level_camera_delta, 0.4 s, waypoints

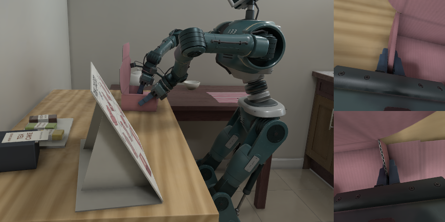R -136 387 1594, -37 93 -4, -8 1 100, 2. L -100 362 1360, -77 63 0, 2 3 100, 9. Base. Camera 405, 1 28 96, 100 -3 0

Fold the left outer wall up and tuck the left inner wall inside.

R502516503501498499498 L487518498497498472497
